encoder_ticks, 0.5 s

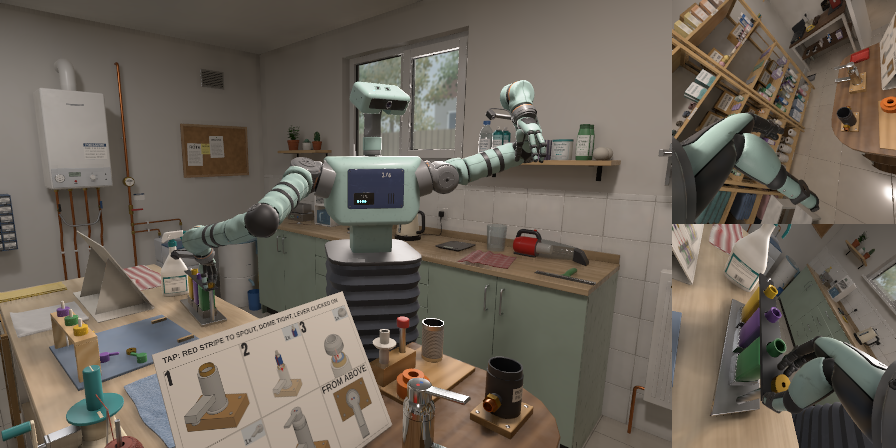R joints 66 28 135 108 -81 -68 88, 22 -568 141, 1 0 -100, -99 14 -1, 34, tips 13 16 104, 17 63 105, 3 62 105. L joints -7 104 50 118 137 -109 72, 319 365 561, 0 0 -100, -100 0 0, 81, tips 13 10 103, 18 -89 104, 3 -90 105. Torso joints 454. Base. Camera 1360 -246 571, -98 9 -17, 9 100 -1
2803,2370,3583,3278,1128,1270,3044,34,13,16,104,17,63,105,3,62,105,1968,3231,2620,3394,3610,813,2865,81,13,10,103,18,-89,104,3,-90,105,454,0,0,2048

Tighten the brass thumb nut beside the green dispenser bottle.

2798,2303,3573,3344,1220,1355,2814,34,13,15,104,17,63,105,3,62,105,1967,3230,2620,3394,3610,814,2863,81,13,10,103,18,-89,104,3,-90,105,454,0,0,2048
